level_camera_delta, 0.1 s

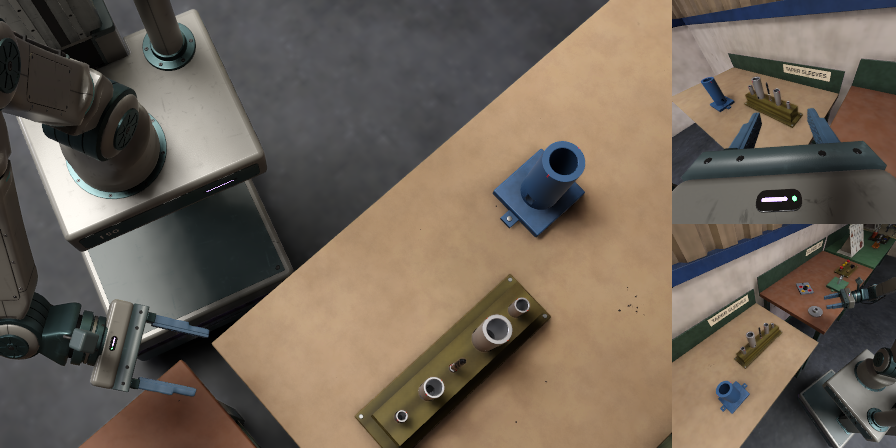R -176 1163 122, 94 31 -17, -19 3 -98, 67. Camera 1478, 1 97 26, 100 -1 0

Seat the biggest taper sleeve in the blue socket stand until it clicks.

R552507500500491504500
